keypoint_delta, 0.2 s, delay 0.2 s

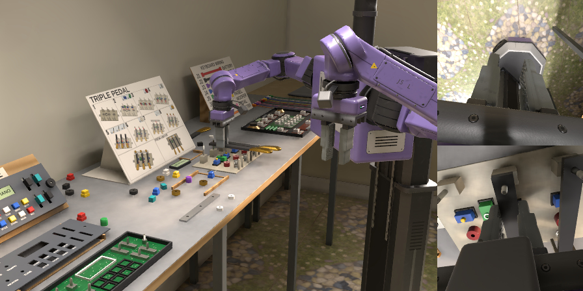R 12 538 1768, 0 100 0, 44 0 90, 21. L 235 332 1004, 0 100 0, -76 0 65, 27. Base. Camera 597, 0 30 96, 100 0 0

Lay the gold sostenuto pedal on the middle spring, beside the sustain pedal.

R500510500510500520491500481 L500500500 B500500500
